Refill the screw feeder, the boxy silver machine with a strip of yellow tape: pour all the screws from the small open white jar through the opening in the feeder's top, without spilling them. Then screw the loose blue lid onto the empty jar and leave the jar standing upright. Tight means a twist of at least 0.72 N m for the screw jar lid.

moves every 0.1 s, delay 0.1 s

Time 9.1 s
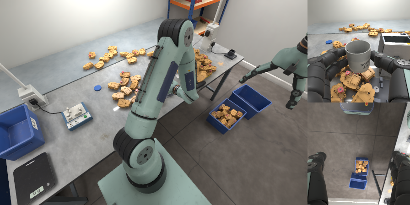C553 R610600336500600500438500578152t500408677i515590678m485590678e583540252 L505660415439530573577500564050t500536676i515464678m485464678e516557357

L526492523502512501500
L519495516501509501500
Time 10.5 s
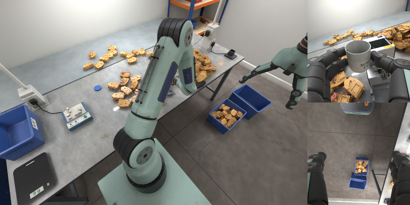C553 R610600336500600500438500578152t500408677i515590678m485590678e583540252 L509657437449528581586525545050t500536676i515464678m485464678e514557358

L485498533490506515500e499501502
L485498533489506515500e507502498
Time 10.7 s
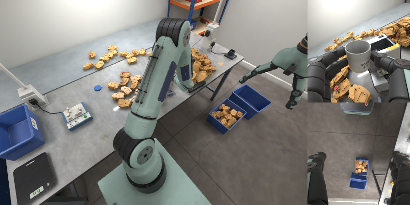C553 R610600336500600500438500578152t500408677i515590678m485590678e583540252 L505657444449529581584538539050t500536676i515464678m485464678e514557359

L486498532489506515500e512503496
L488498529490506515500e515504496
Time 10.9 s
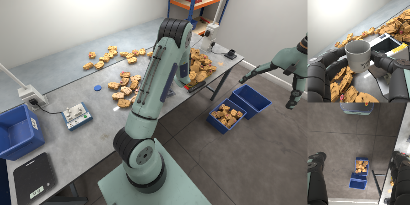C553 R610600336500600500438500578152t500408677i515590678m485590678e583540252 L502657451449530581580551532050t500536676i515464678m485464678e516558358

L490498524490506515500e518505495
L493498516490506514500e526506489
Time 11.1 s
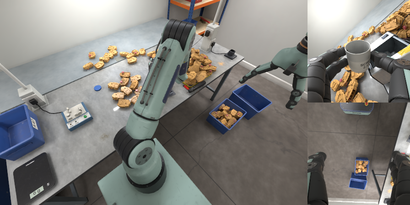C553 R610600336500600500438500578152t500408677i515590678m485590678e583540252 L500656457449530581575562524050t500536676i515464678m485464678e520559357

L496498510491505512500e538509482
L499497506492505511500e547514477
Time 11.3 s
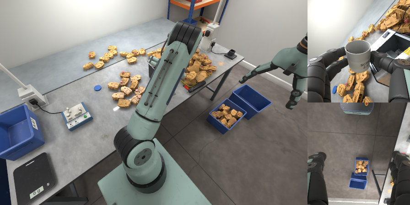C553 R610600336500600500438500578152t500408677i515590678m485590678e583540252 L499656459450531581569570516050t500536676i515464678m485464678e528561354

L500497503492505512500e552520473
L500497501492505512500e553527471
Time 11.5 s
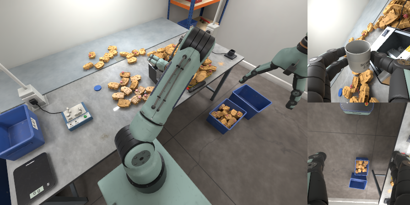C553 R610600336500600500438500578152t500408677i515590678m485590678e583540252 L498656460450531581563577509050t500536676i515464678m485464678e538565348

L501497501492505512500e552534471
L501497501492504513500e548540473
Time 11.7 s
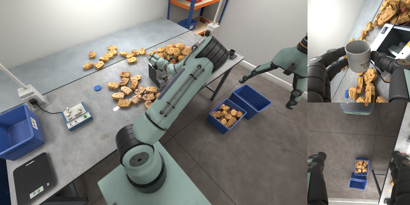C553 R610600336500600500438500578152t500408677i515590678m485590678e583540252 L498655461451532581557582502050t500536676i515464678m485464678e549571342

L501498501493504513500e543546475
L501499501493505512500e537550478
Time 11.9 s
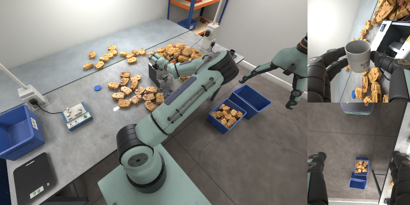C553 R610600336500600500438500578152t500408677i515590678m485590678e583540252 L499655461450532581548587495050t500536676i515464678m485464678e558581337

L501499501492505512500e531551480
L501499502492505512500e526553483
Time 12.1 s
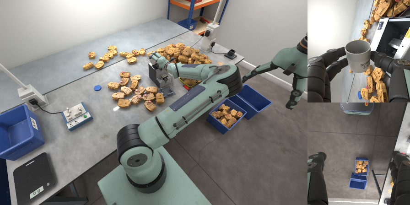C553 R610600336500600500438500578152t500408677i515590678m485590678e583540252 L499655461450532581540591488050t500536676i515464678m485464678e565592333

L502500502491505513500
L502500502491505514500
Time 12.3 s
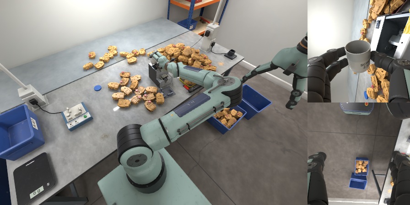C553 R610600336500600500438500578152t500408677i515590678m485590678e583540252 L499655462451533580531593481050t500536676i515464678m485464678e569602330

L502499502492505514500
L502499502492505514500
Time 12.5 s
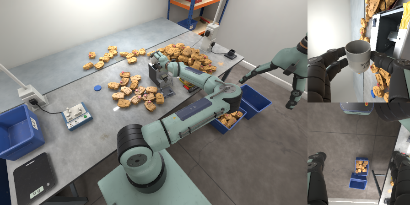C553 R610600336500600500438500578152t500408677i515590678m485590678e583540252 L500654462450533580520594474050t500536676i515464678m485464678e570607329

L503501503492506514500
L503501503493506514500
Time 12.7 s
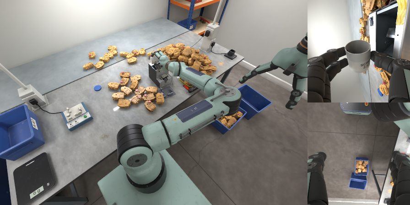C553 R610600336500600500438500578152t500408677i515590678m485590678e583540252 L501655463450533580509594467050t500536676i515464678m485464678e571608329

L503501502493505514500e501510500
L504501502494505515500
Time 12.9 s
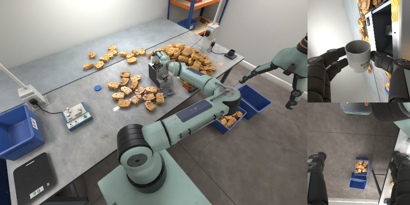C553 R610600336500600500438500578152t500408677i515590678m485590678e583540252 L501655463450532581497593462050t500536676i515464678m485464678e571610329

L505501503495505515500
L505501502495505515500e502516496
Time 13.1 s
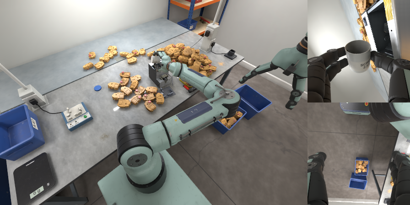C553 R610600336500600500438500578152t500408677i515590678m485590678e583540252 L502655464450529581486590459050t500536676i515464678m485464678e572615328

Re500500500 L505501502495504515500e502516496
L506501501495504515500e501521495
